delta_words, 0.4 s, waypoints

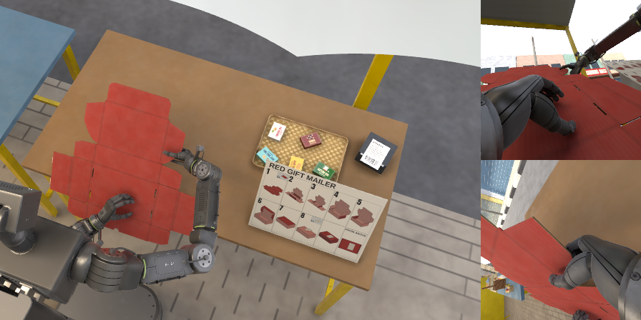R -195 1549 818, -97 3 23, 18 72 67, 24, tips 13 20 104, 18 57 105, 3 56 106, -11 55 103, -23 58 92. L -340 1721 668, 87 35 34, -16 87 -47, 49, tips 13 -8 104, 18 -70 106, 3 -70 105, -10 -72 102, -23 -73 91. Base. Camera 2533, 4 89 45, 100 -4 0

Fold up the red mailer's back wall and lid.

R right 1 down 1 away 2 tipaway 0 close 15t500507500i500492500m500490500r500489500l500489500 L right 1 down 5 away 5 tipleft 1 close 14t501491501i500505500m500503500r500501500l500500500
